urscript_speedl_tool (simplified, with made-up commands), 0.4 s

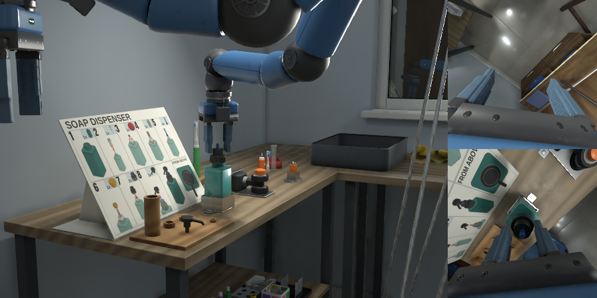R -17 217 1416, -2 100 5, 93 0 36, 42. L -260 53 669, 0 100 0, 2 0 -100, 94. Base. Camera 386, 0 15 99, 100 0 0

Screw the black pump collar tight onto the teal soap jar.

right: speedl(in_tool([0.005, 0.001, -0.002, -0.01, -0.12, 0.00]), a=5)
right: rq_move(141)
left: speedl(in_tool([0.000, 0.000, 0.000, 0.00, 0.00, 0.00]), a=5)
left: rq_move(0)
set_base([0.000, 0.000, 0.000])
